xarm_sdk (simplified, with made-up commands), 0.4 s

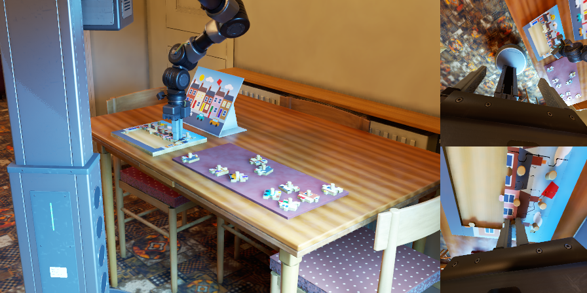R 385 -262 806, -1 0 -100, 89 -45 -1, 10. L 316 27 1257, 0 0 -100, 0 -100 0, 110. Base. Camera -1392 -494 1420, 94 4 -34, 5 -100 1
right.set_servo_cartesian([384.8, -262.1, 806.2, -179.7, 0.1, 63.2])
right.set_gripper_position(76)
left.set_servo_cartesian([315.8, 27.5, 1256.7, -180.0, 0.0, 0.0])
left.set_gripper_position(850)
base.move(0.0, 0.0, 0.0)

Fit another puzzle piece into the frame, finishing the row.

right.set_servo_cartesian([384.9, -262.2, 806.1, -179.7, 0.1, 63.2])
right.set_gripper_position(168)
left.set_servo_cartesian([315.8, 27.4, 1256.9, -180.0, 0.0, 0.0])
base.move(0.0, -0.1, 0.0)
